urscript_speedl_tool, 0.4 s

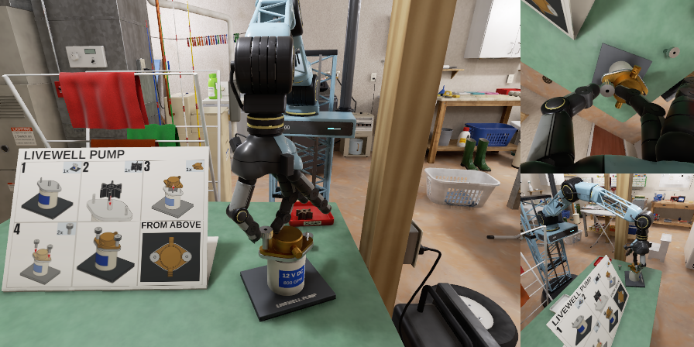R 7 280 460, 0 100 0, 82 0 57, 25, tips 0 -25 176, 30 123 158, 0 23 178, -30 125 157. Base. Camera 1316, 0 36 93, 100 1 0

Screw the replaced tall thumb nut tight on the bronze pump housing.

speedl(in_tool([0.001, 0.000, -0.001, 0.00, 0.00, 1.44]), a=5)
rq_move(244)
set_thumb([0.000, 0.021, -0.007])
set_index([0.000, -0.031, 0.026])
set_middle([0.000, -0.030, -0.012])
set_ring([0.000, -0.027, 0.020])
set_base([0.000, 0.000, 0.000])
